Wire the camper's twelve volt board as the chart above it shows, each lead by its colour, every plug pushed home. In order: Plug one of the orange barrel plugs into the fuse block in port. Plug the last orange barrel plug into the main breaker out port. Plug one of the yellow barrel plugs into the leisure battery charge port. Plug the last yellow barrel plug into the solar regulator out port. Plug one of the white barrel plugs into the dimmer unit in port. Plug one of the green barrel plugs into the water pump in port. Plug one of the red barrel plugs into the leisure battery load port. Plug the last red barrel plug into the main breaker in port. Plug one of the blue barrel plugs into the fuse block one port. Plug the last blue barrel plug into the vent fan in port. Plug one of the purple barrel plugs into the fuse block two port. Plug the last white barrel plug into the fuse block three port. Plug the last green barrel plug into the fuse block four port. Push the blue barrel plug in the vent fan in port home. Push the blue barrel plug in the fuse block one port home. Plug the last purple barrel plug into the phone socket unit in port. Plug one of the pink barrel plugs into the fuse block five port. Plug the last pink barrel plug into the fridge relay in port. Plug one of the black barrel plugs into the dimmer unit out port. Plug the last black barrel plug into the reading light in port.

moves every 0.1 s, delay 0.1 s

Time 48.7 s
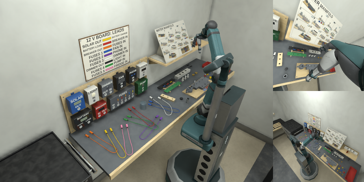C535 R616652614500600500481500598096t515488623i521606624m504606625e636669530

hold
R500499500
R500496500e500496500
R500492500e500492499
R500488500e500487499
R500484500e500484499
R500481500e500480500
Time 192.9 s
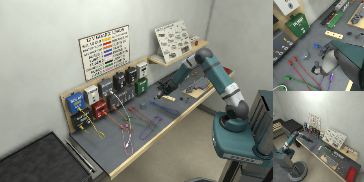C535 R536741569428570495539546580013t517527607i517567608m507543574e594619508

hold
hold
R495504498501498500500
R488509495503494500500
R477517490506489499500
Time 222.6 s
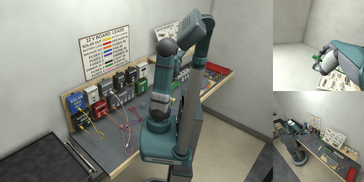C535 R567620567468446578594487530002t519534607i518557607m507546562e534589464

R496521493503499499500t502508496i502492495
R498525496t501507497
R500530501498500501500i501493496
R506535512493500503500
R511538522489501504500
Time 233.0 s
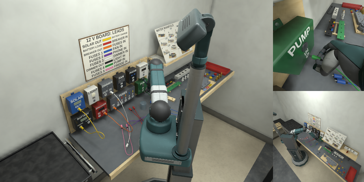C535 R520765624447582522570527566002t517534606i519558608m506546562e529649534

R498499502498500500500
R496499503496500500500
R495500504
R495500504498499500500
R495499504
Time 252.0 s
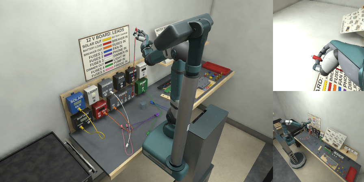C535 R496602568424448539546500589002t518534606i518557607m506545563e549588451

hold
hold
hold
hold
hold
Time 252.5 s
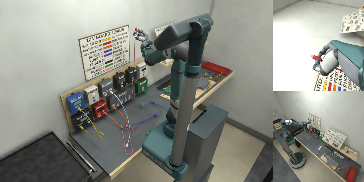C535 R496602568424448539546500589002t518534606i518557607m506545563e549588451

hold
hold
hold
hold
hold
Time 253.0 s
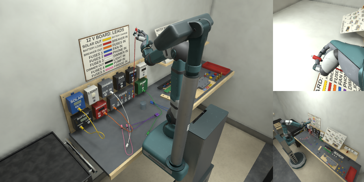C535 R496602568424448539546500589002t518534606i518557607m506545563e549588451

hold
hold
hold
hold
hold
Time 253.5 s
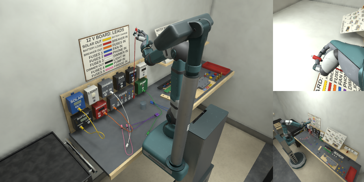C535 R496602568424448539546500589002t518534606i518557607m506545563e549588451

hold
hold
hold
hold
hold
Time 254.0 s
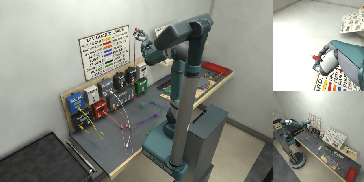C535 R496602568424448539546500589002t518534606i518557607m506545563e549588451

hold
hold
hold
hold
hold
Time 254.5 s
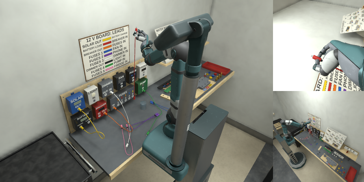C535 R496602568424448539546500589002t518534606i518557607m506545563e549588451

hold
hold
hold
hold
hold
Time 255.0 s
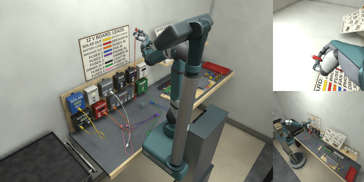C535 R496602568424448539546500589002t518534606i518557607m506545563e549588451

hold
hold
hold
hold
hold
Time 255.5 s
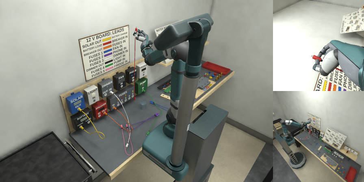C535 R496602568424448539546500589002t518534606i518557607m506545563e549588451

hold
hold
hold
R500503500
R501507500501501499500
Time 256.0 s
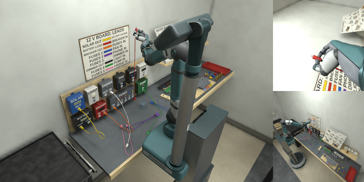C535 R496603568424448539546500589002t518534606i518557607m506545563e549588451

R502512500
R503516500500501499500
R504519500500501499500
R504520500501502499500
R503520500501502498500
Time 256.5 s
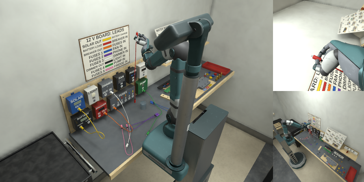C535 R498612568424449540548498588002t518534606i518557607m506545563e547589455

R503520500
R504520500501501499500
R504521500501502499500
R503520500501502498500
R503521500
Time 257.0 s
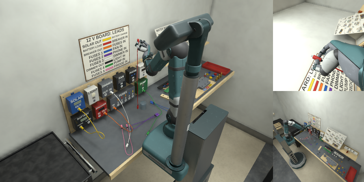C535 R500623568424451542550495586002t518534606i518557607m506545563e545590462

R500524497500500499500
R496529493500499499500
R488534486499497498500
R479536479498495498500
R470535474495492497500
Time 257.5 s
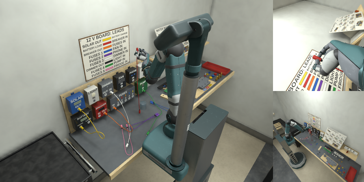C535 R494640561420454539546496589002t518534606i518557607m506545563e541593471

R463534471491490496500t502508497i502491494
R458532468488488494500t502510496i502490493
R455532466486487491500t502511495i502488492
R455533465485487490500t503513495i503487492
R456535465485487489500t503514494i501486490
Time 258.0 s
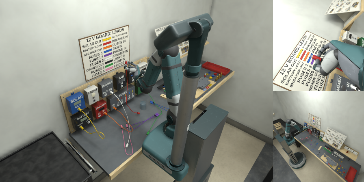C535 R472659544408473530527513595002t517534607i521557607m506545563e535593468

R459539465484488487500t504515493i499485489
R461543464484488485500i502485490
R465546463486488483500i503486490
R470549465489489481500
R479552468495489475500
